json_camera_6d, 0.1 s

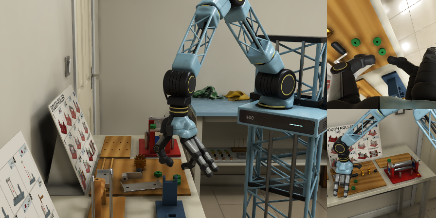R 45 189 1363, -2 98 22, 87 12 -47, 30, tips 0 -28 158, 30 120 161, 0 25 160, -30 124 157. Base. Camera 1404, 2 -98 -21
{"arm": {"position": [0.045, 0.189, 1.363], "rotation": [0.484, -0.183, 0.856, 0.875, 0.123, -0.468], "gripper": 0.030, "thumb": [0.000, -0.028, 0.158], "index": [0.030, 0.120, 0.161], "middle": [0.000, 0.025, 0.160], "ring": [-0.030, 0.124, 0.157]}, "base": [0.000, 0.000, 0.000]}

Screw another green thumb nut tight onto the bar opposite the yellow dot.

{"arm": {"position": [0.047, 0.205, 1.361], "rotation": [0.468, -0.174, 0.866, 0.883, 0.116, -0.454], "gripper": 0.030, "thumb": [0.000, -0.028, 0.158], "index": [0.030, 0.124, 0.157], "middle": [0.000, 0.025, 0.160], "ring": [-0.030, 0.124, 0.157]}, "base": [0.000, 0.000, 0.000]}
